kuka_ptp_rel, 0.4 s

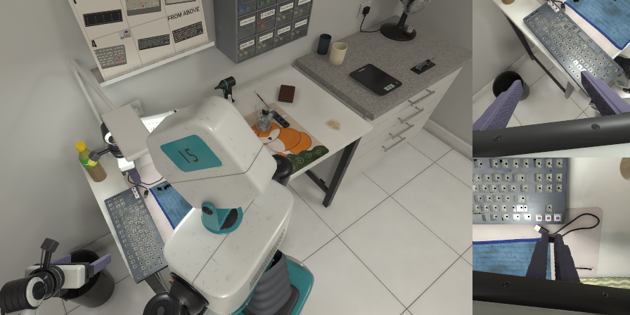R joints 95 13 -83 72 -87 100 2, 518 -49 84, -2 -2 -100, 84 -54 -1, 11. L joints 85 91 -59 130 115 -76 -12, 368 256 172, 33 -47 -82, -82 -57 0, 104. Torso joints 195. Base. Camera -165 268 1021, 36 -51 -78, -82 -57 -1

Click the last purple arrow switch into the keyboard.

R: PTP_REL {A1 -2.12, A2 -8.19, A3 -1.96, A4 -9.39, A5 -2.24, A6 -2.75, A7 -9.18}
R: GRIP(0.2)
